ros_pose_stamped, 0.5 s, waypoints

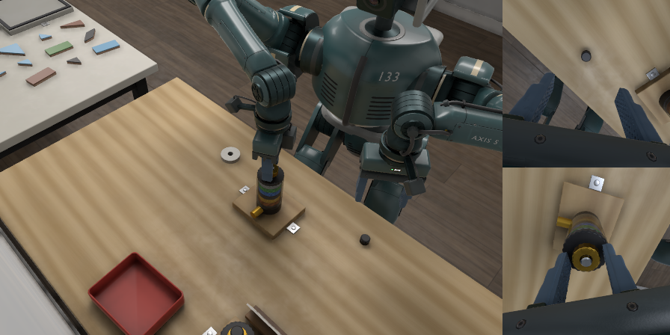R 401 -68 966, -1 1 -100, -97 -26 1, 39. L 366 157 978, 0 -1 -100, 39 -92 0, 72. Base. Camera 943 215 1639, -57 -35 -74, -53 85 1
right_pose: {position: {x: 0.4012, y: -0.0676, z: 0.9663}, orientation: {x: 0.793, y: -0.609, z: -0.007, w: 0.000}}
right_gripper: {position: 0.0389}
left_pose: {position: {x: 0.3660, y: 0.1568, z: 0.9784}, orientation: {x: 0.981, y: 0.196, z: 0.000, w: 0.003}}
left_gripper: {position: 0.0723}
base: {forward: 0.0000, left: 0.0000, turn_left: 0.000}

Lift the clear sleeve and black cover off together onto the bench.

right_pose: {position: {x: 0.4016, y: -0.0674, z: 0.9669}, orientation: {x: 0.955, y: -0.298, z: -0.006, w: -0.005}}
right_gripper: {position: 0.0259}
left_pose: {position: {x: 0.3662, y: 0.1568, z: 0.9784}, orientation: {x: 0.980, y: 0.197, z: -0.001, w: 0.003}}
base: {forward: -0.0001, left: 0.0001, turn_left: 0.000}
